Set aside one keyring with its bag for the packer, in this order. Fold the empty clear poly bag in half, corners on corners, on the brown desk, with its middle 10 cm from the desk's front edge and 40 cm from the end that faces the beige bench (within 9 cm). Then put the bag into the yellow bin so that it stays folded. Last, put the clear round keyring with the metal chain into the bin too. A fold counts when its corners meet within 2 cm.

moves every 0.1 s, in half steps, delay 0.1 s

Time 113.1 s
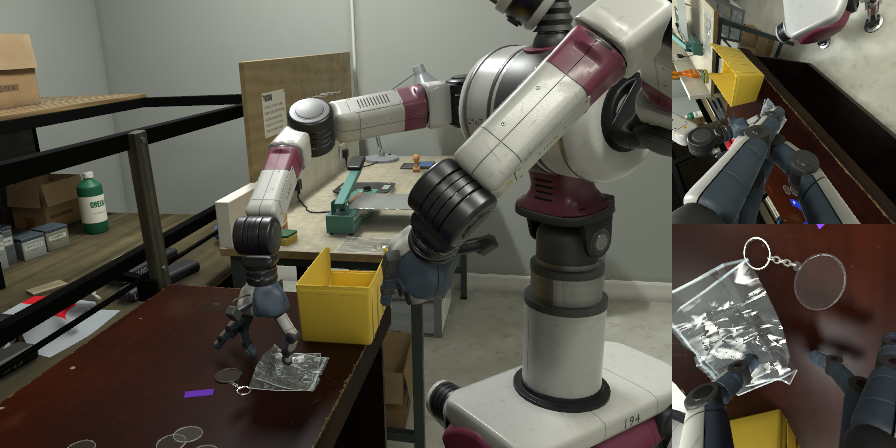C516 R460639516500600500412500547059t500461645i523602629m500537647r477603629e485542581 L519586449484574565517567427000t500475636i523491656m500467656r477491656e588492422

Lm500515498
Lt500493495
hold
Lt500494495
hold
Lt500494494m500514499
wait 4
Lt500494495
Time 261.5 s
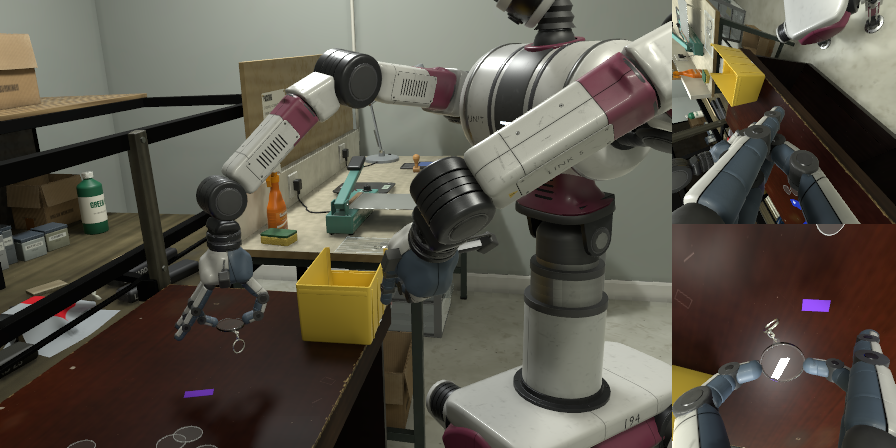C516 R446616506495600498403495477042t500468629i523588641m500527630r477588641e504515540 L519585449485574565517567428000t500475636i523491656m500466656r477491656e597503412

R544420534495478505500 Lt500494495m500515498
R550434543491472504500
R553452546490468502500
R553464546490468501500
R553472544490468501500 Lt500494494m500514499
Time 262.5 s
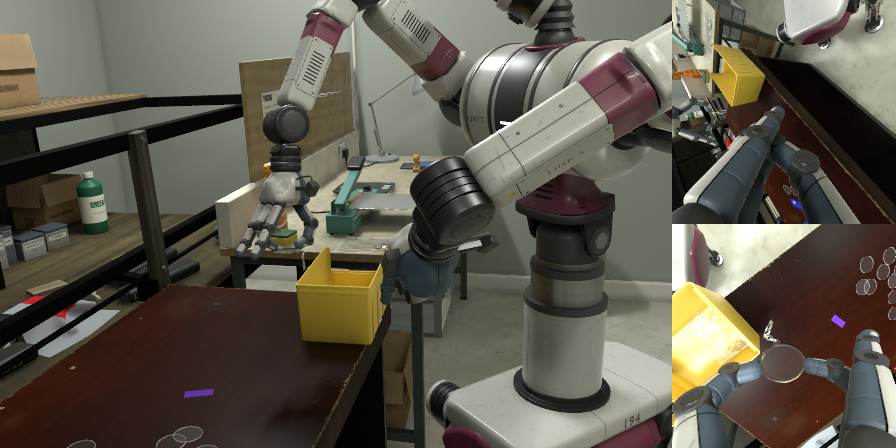C516 R473591529495597477429480432042t500468629i523588641m500527630r477588641e512472573 L519585449485574565517567428000t500475636i523491656m500467656r477491656e597503412

R562498567490466494500 Lt500494495
R561504571490466494500
R562508575492468494500
R562510575494468493500 Lt500493495m500514498
R562510573494468493500
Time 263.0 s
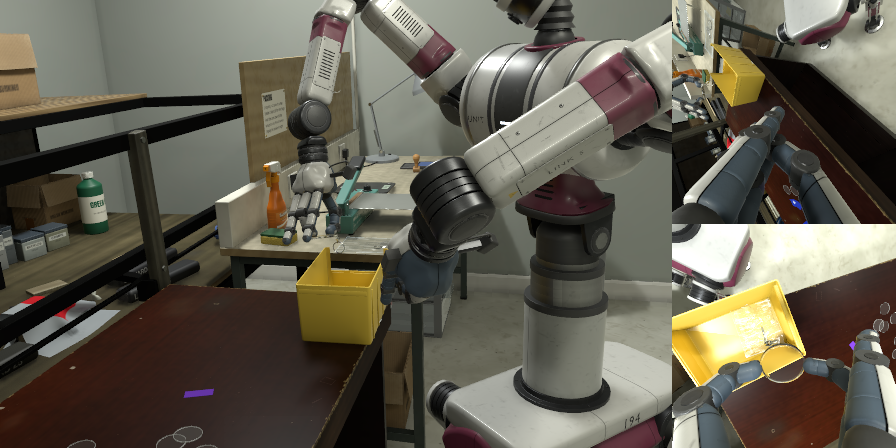C516 R490592547507595469451476416042t500468629i523588641m500527630r477588641e511470600 L519585449485574565517567428000t500475636i523491656m500467656r477491656e597503412

R557508568492470494500 Lt500494496
R545506555495476495500 Lt500493494
R530504538497484497500 Lt500495496m500514499
R515502519
R505502505 Lt500496495
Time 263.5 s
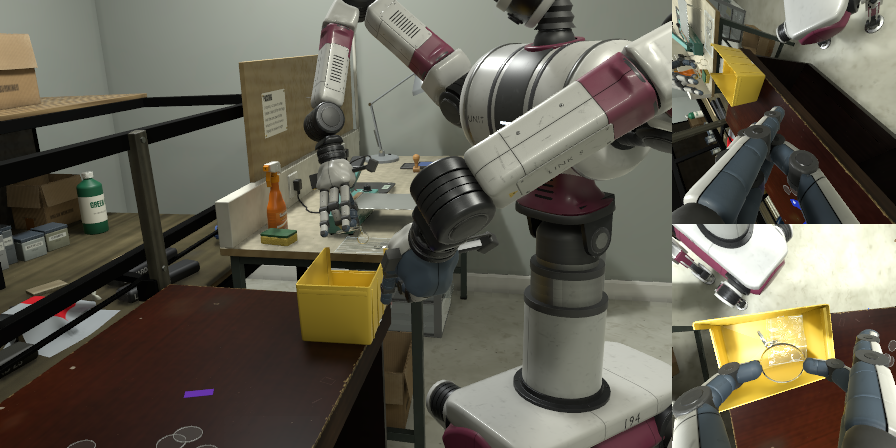C516 R502593561517592466469472409042t500468629i523588641m500527630r477588641e513473620 L519585449485574565517567428000t500474636i523491656m500467655r477491656e597503412

Lm500515500
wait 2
Lt500494495
Lm500517497
Lt500493494m500514498
Lt500492494
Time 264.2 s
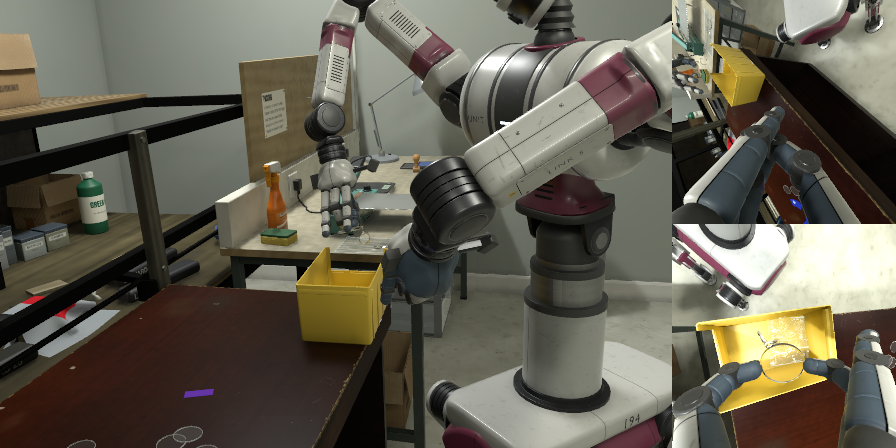C516 R502593562517592466469472409042t500468629i523588641m500527630r477588641e514473620 L519585449485574565517567428000t500476636i523491656m500469656r477491656e597503412

hold
Lt500494495m500513499
R500500500500498500500 Lt500494495
Lt500493495
hold
Lt500494495m500514498
Lt500495496
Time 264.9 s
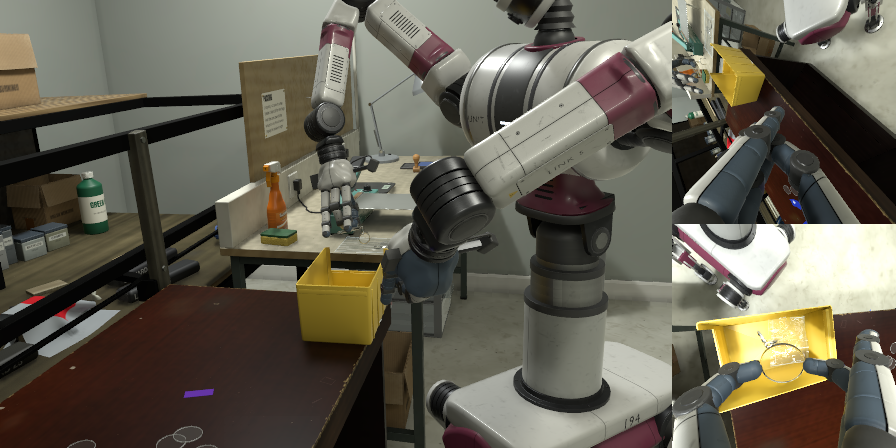C516 R502593562518592466470472409042t500468629i523588641m500527630r477588641e513473620 L519585449485574565517567428000t500475636i523491656m500467656r477491656e597503412

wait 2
Lm500514499
Lt500495495
hold
Lm500514500
Lt500495495
hold
Lm500514499
Lm500514498
Lt500492493m500517497
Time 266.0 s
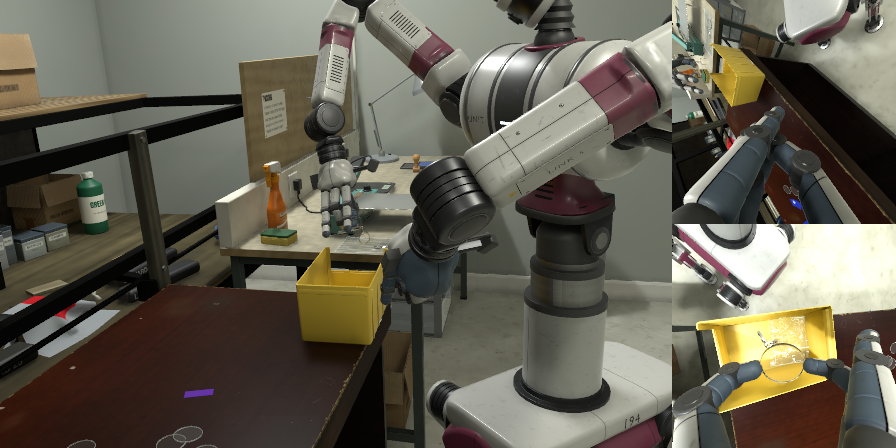C516 R502593562518592466470472409042t500468629i523588641m500527630r477588641e513474620 L519585449485574565517567428000t500476636i523491656m500468656r477491656e597503412

Lt500493495m500514498
Lt500493495
Lm500513499
Lt500494494
R500502500 Lt500493493
R502520500498500499500 Lt500495495
R504542499495500495500
R503562497490502492500
